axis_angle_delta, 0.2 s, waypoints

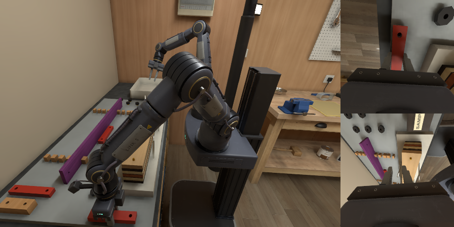R 418 -376 251, 24 39 -89, -97 0 -26, 27. L 430 477 41, -1 0 -100, 1 -100 0, 30. Base. Camera 255 778 590, 2 -88 -47, -100 -4 4

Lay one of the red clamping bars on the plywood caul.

right position: 0.0 0.0 0.0
left position: 0.0 -0.5 4.4; rotation: 0.51 -0.77 -0.39 0.1; gripper: 0.0
base: 0.0 0.0 0.0
